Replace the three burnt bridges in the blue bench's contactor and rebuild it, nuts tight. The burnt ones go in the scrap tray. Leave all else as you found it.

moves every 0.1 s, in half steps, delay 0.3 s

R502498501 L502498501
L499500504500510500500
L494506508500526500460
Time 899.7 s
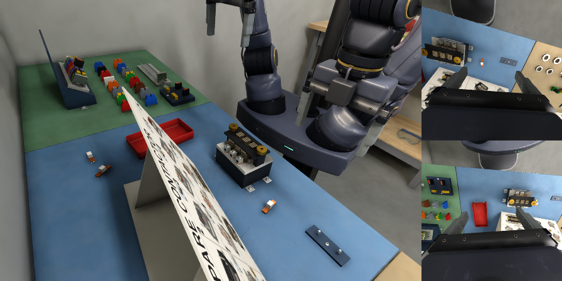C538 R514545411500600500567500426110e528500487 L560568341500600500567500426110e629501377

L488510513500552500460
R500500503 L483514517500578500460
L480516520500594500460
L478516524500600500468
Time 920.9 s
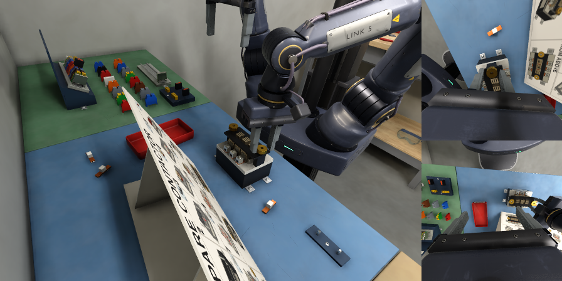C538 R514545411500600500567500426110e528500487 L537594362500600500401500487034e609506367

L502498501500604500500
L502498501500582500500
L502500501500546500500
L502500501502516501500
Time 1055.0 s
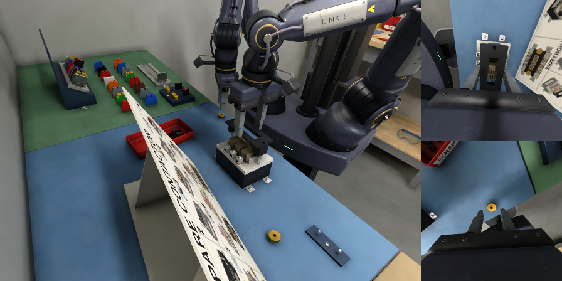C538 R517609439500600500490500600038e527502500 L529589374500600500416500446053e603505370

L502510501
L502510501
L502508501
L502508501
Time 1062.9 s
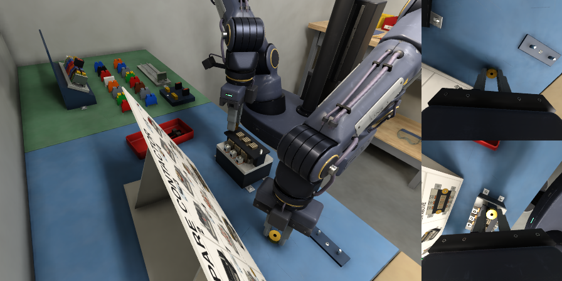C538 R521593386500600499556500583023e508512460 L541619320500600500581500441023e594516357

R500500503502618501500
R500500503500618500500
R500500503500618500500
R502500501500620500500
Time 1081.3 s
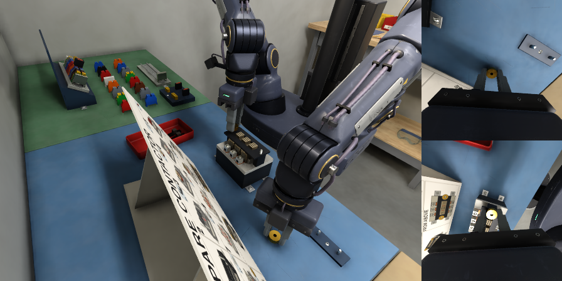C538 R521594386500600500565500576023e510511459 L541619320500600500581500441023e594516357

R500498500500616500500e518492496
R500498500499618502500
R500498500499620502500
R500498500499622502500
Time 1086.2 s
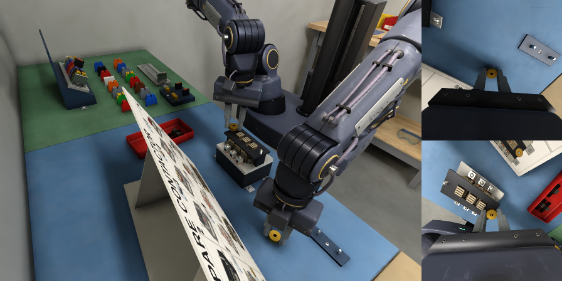C538 R521594385501600500404501528023e496522458 L541619320500600500581500441023e594516357

R502498501500610500500e521480498
R502498501500608500500
R502498501500608500500
R502498501500610500500
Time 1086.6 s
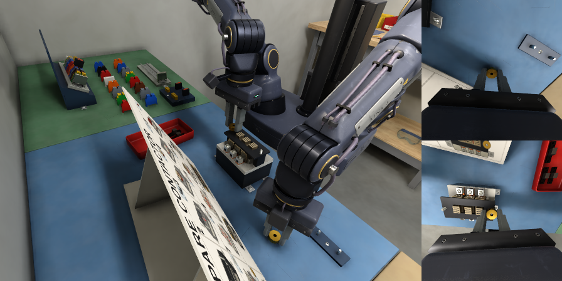C538 R521594385500600500441501580023e500518459 L541619320500600500581500441023e594516357

R502498501500610500500
R502500501500606500500
R502500501500608500500
R502500501500610500500
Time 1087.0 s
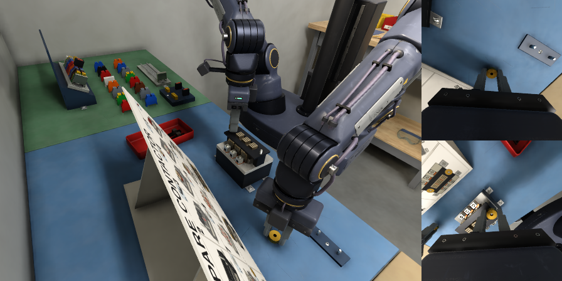C538 R521594386500600500518500598023e505514459 L541619320500600500581500441023e594515357

R500500500500608500500
R500500500500608500500
R500500500500608500500
R500500500500610500500
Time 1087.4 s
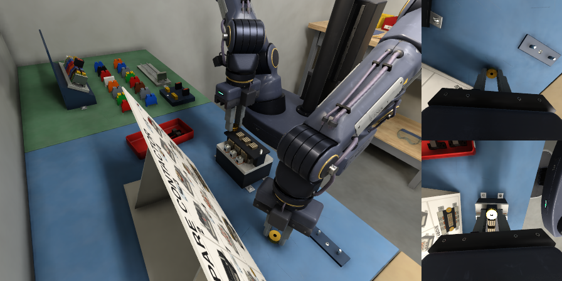C538 R521594386500600500584500554023e511510459 L541619320500600500581500441023e594515357

R500500500500604500500e515494496
R500500500500586500500
R500500500500564500500
R500500500500554500500
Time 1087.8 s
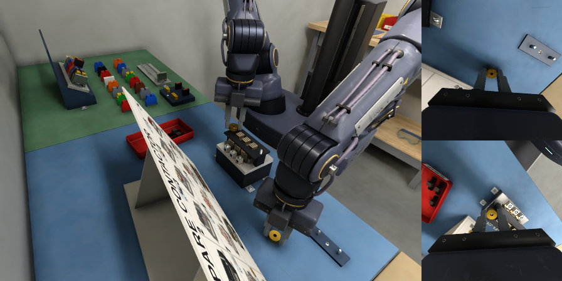C538 R522594386500600500597500476023e517507458 L541619320500600500581500441023e594516357

R500500500500552500500
R502498501500484500500 L502498501
hold
hold
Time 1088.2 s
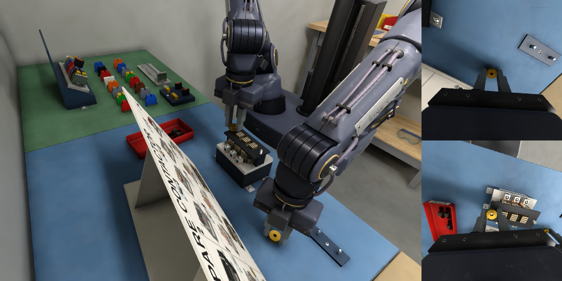C538 R522594386500600501575500434023e519506458 L541619320500600500581500441023e594516357

hold
hold
R500498503500498500515
hold
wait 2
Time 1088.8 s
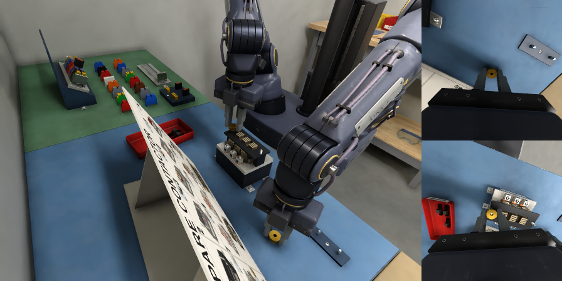C538 R521594385500600501582500442023e519506458 L541619320500600500581500441023e594515357

R502494501 L500494503
R502478501 L500486503
R500466503 L500470507500492500500
R500468503 L498450523500472500500
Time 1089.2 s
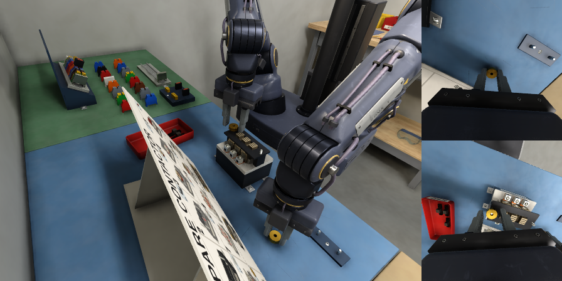C538 R521594386500600501582500443038e519506458 L541619320500600500581500441023e594515357

R496480509500490500500 L497436542500450500500
R485494528500470500500 L496430561500426500500
R471508551499446502500 L495430573500412500500
R457516570499422502500 L491430580500404500500
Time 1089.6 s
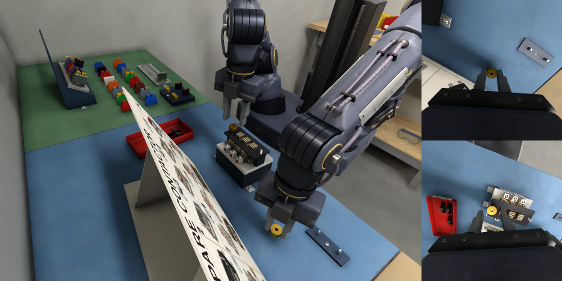C538 R522589386500600501582500443038e520505460 L540613322500600500586500449023e596513360

R448520583498406499500 L493434579500402500500
R444522588500400500500 L494440577501402498500
R450522583500406500500 L494452577501402498500
R462520566500424500500 L494474577500404500500
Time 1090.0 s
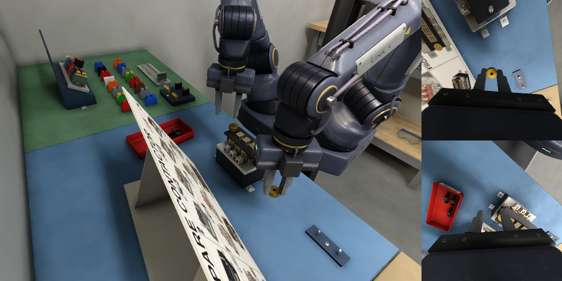C538 R515590395499600500598501478038e518504469 L539597337500600499600500509023e600504373

R473520547500444500500 L495492573500408500500
R488514521500472500500 L497506555502430501500
R497508508 L499512536502452501500
R502502501 L500512517500476500500
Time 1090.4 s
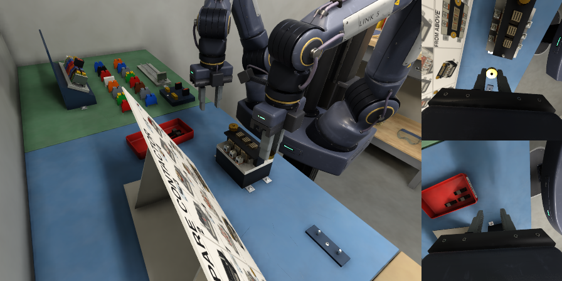C538 R504595412500600499590500544038e517504483 L537588353501600499568500574023e604500383

L501508506500492500500
L503504502
hold
hold
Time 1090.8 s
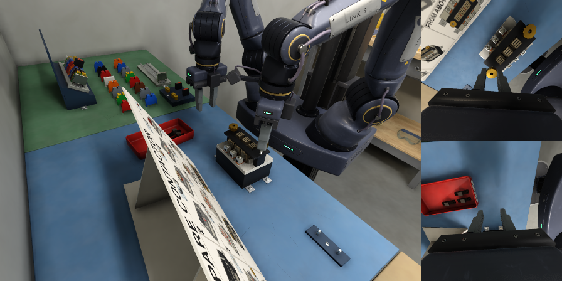C538 R503597415501600499584500555038e517504484 L536590362501600500536500593023e603499388

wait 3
R503500500
hold
R503498500
hold
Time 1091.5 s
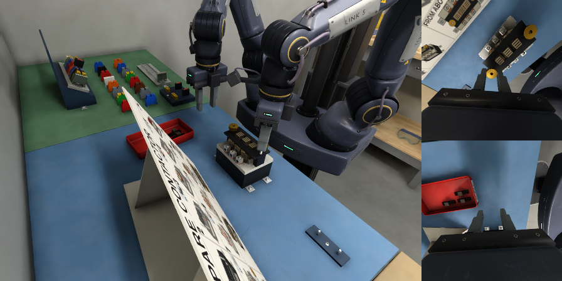C538 R503597415500600500584500554038e517504484 L537590362500600500535500594023e603499388

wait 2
L502500501
L502502501
L502506501
L502508501
L502508501
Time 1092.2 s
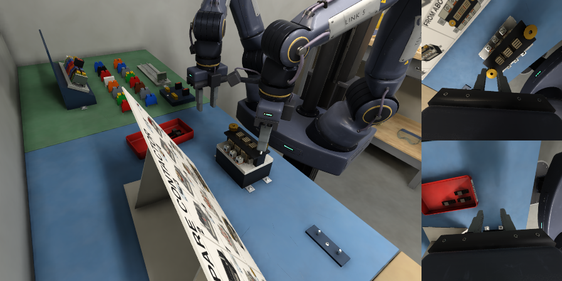C538 R503597415500600500584500555038e517504484 L536590362500600500535500594023e603499388

L503506500
L503506500
L502506501
hold
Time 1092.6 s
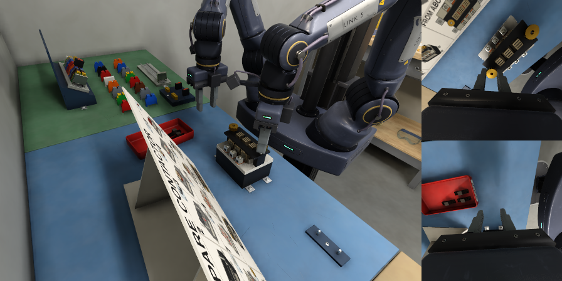C538 R503597415500600500584500555038e517504484 L536592362500600500535500594023e602499388

hold
L503500500499534502500
L501500498499568502500
L501500498500594500500
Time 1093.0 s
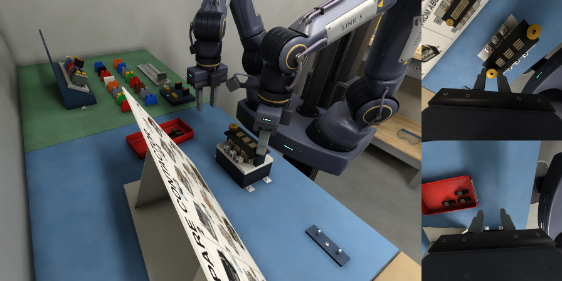C538 R503597415500600500584500555038e517504484 L537593362501600500535500594023e602499387

L500500500500610500500
L500500500499618502500
L500500500499618502500
L500500500500622500500
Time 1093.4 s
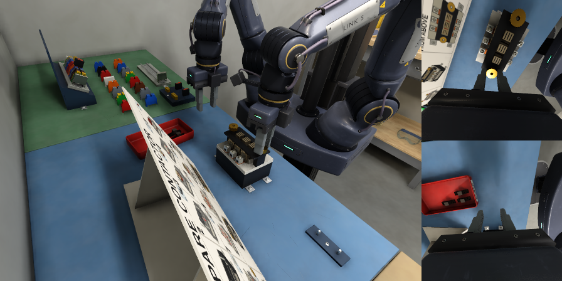C538 R503597415500600499584500555038e517504484 L537593362500600500571500570023e603500385

L500500500500618500500
L500500500500618500500
L500500500499616502500
L500500500499618502500
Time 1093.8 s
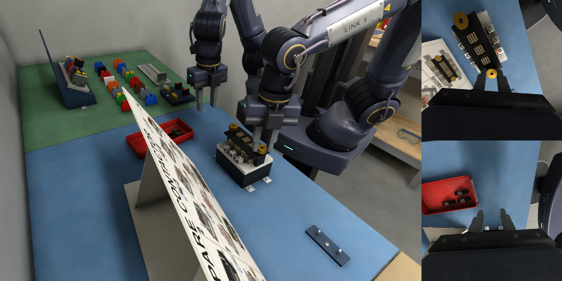C538 R503597415500600500584500555038e517504484 L537593362500600500599500489023e605501380

L500500500500618500500
L502500501500620500500
L502500501500622500500
L502500501500620500500
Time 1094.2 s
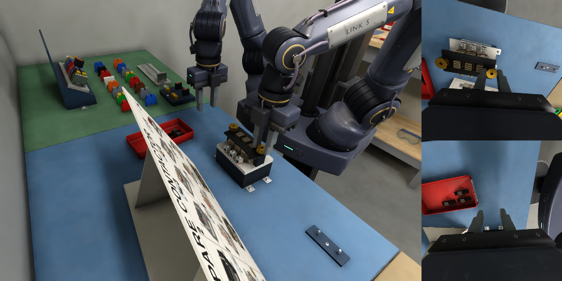C538 R503597415500600500584500555038e517504484 L537593362500600500555500416023e607502376

L502500501500618500500
L502500501500618500500
L502500501500618500500
L502500501500620500500
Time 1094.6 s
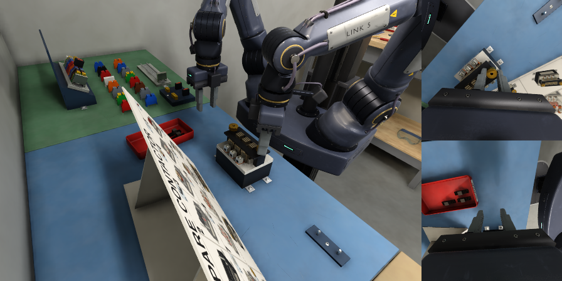C538 R503597415500600500584500554038e517504484 L537593362500600500468500405023e608503372

L502500501500618500500
L502500501500618500500
L502500501500620500500
L502500501500618500500
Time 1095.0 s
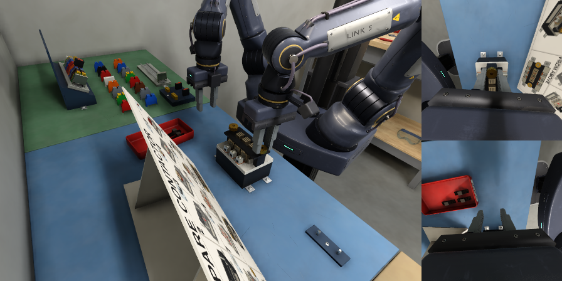C538 R503597415500600500584500555038e517504484 L537593362500600500406500465023e609505368

L502500501500618500500
L503500500500602500500
L503500500500584500510
L503500500500544500500
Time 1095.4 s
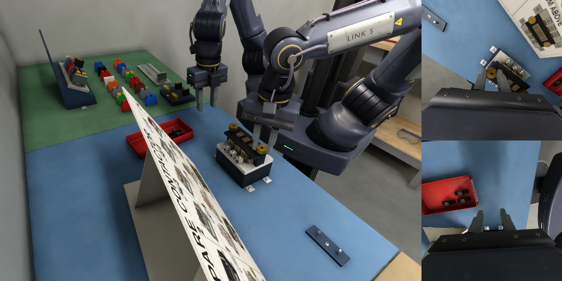C538 R503597415500600500584500555038e517504484 L537593362500600500414500551023e610507364

L503500500500508500500
L503500500500470500500
L502500501500436500500
L500498503500408500500
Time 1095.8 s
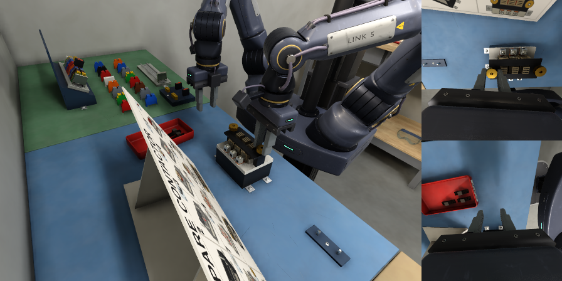C538 R503597415500600500584500554038e517504484 L537593362500600500457500590023e611509361

L502498501500390500500
L502498501500384500500
L502498501500384500500
L502498501500382500500
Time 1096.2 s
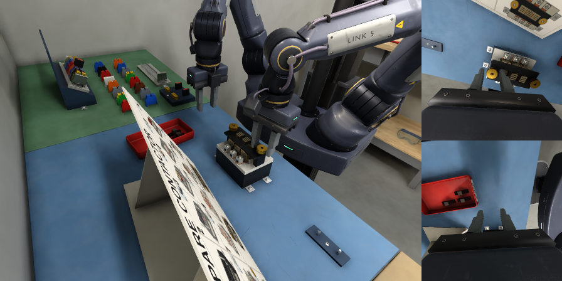C538 R503597415500600500584500555038e517504484 L537594362500600500424500565033e610508363

L502500501500378500500
L502500501500380500500
L502498501500382500500
L502498501500382500500
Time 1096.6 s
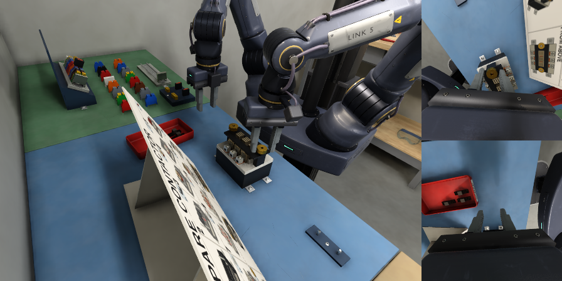C538 R503597415500600500584500555038e517504484 L537594362500600500402500482033e609505367

L502500501500382500500
L502500501500384500500
L502498501500382500500
L500498500500380500500
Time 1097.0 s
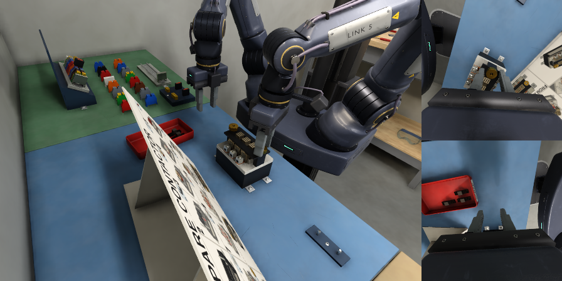C538 R503597415500600500584500555038e517504484 L537594362500600500453500412033e608504371

L500498500500380500500
L502498501500380500500
L502498501500382500500
L502500501500382500500
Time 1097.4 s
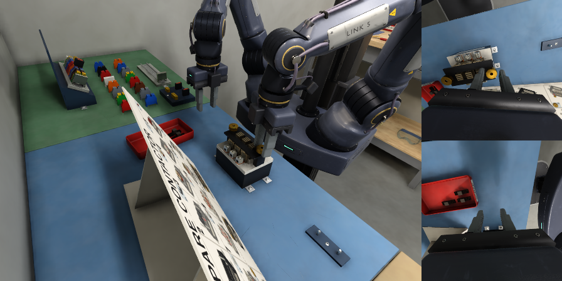C538 R503597415500600500584500555038e517504484 L537594362500600500538500408033e607502375

L502500501500380500500
L503500502500382500500
L502498501500380500500
L502498501499382502500
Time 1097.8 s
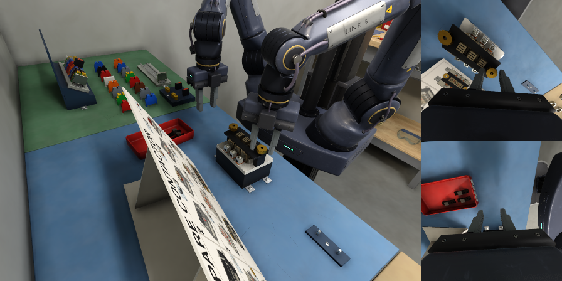C538 R503597415500600500584500555038e517504484 L536594362500600500596500473033e605501379

L502498501499382502487
L502500501500398500500
L502500501500418500500
L502498501500454500500
